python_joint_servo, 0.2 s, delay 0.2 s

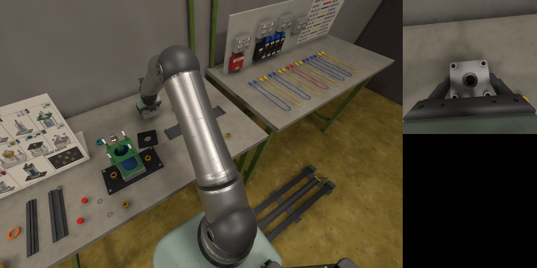R joints 9 47 10 89 -19 14 12, 732 -19 32, 51 1 -86, 2 -100 0, 90. Torso joints 533. Base. Camera -3 110 678, 53 -33 -78, -53 -85 0
arm.servo_j([0.159, 0.821, 0.178, 1.559, -0.334, 0.252, 0.207])
arm.gripper.move(0.090)
torso.move(0.533)
base.move(0.000, 0.000, 0.000)

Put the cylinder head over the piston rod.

arm.servo_j([0.165, 0.796, 0.188, 1.560, -0.329, 0.276, 0.202])
arm.gripper.move(0.080)
